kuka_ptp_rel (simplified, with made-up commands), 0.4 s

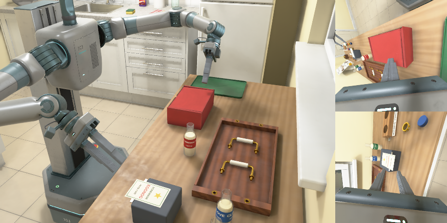R joints 126 98 -121 122 -119 52 -54, 577 -569 132, 79 -4 -61, -61 4 -79, 42. L joints 99 37 -96 82 128 -63 36, 690 91 138, -1 -64 -76, 1 76 -64, 0. Torso joints 550. Base. Camera 966 -1162 714, -30 81 -50, 94 34 -1

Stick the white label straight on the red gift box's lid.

R: PTP_REL {A1 -0.77, A2 0.20, A3 0.11, A4 -1.80, A5 0.00, A6 -2.22, A7 -1.18}
R: GRIP(45.0)
L: PTP_REL {A1 0.42, A2 0.01, A3 -0.81, A4 -0.07, A5 0.64, A6 0.33, A7 -0.45}
